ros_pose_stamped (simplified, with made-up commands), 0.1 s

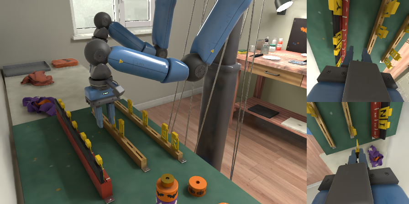R 449 -259 212, 27 -3 -96, 96 0 27, 11. L 550 100 153, -1 0 -100, -100 0 1, 29. Base. Camera 773 703 515, -51 -75 -42, -83 56 1
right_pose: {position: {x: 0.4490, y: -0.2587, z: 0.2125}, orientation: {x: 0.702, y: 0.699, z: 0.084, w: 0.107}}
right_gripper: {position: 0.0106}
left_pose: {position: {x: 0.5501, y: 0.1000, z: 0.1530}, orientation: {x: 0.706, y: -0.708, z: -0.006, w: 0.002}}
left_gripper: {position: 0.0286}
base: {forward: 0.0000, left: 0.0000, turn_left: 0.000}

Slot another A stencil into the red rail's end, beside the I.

right_pose: {position: {x: 0.4974, y: -0.2625, z: 0.2093}, orientation: {x: 0.703, y: 0.700, z: 0.079, w: 0.099}}
right_gripper: {position: 0.0000}
left_pose: {position: {x: 0.5286, y: 0.0658, z: 0.1506}, orientation: {x: 0.706, y: -0.708, z: -0.005, w: 0.004}}
base: {forward: -0.0001, left: 0.0000, turn_left: 0.000}
